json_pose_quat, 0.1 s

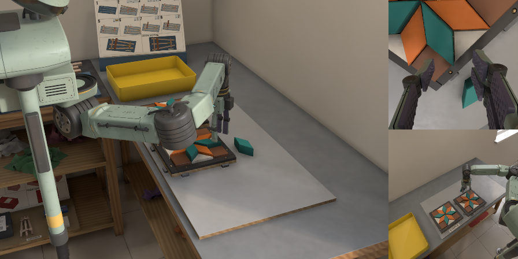R 673 -19 90, 0 0 -100, 73 68 0, 52. Base. Camera 108 -1287 886, 31 81 -49, 93 -36 -1
{"arm": {"position": [0.673, -0.019, 0.090], "rotation": [0.000, 0.400, 0.917, 0.000], "gripper": 0.052}, "base": [0.000, 0.000, 0.000]}

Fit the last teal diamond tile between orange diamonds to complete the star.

{"arm": {"position": [0.719, -0.033, 0.089], "rotation": [0.000, 0.424, 0.906, 0.000]}}
